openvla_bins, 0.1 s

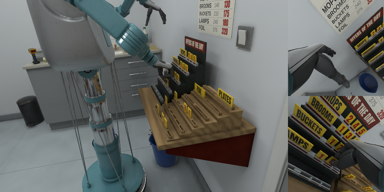R 131 -85 1028, 22 87 43, 97 -23 -2, 0, tips 15 38 124, 16 53 126, 7 44 66. L 74 -467 1176, 9 90 42, -98 15 -11, 96, tips 15 12 123, 21 -106 124, 4 -106 125. Base. Camera 479, -9 -90 -42

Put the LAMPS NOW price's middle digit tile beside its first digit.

128 130 129 128 128 128 0 128 128 128 128 128 128 128 128 128 128 128 128 128 128 128 255 128 128 128 128 128 128 128 128 128 128 128 128
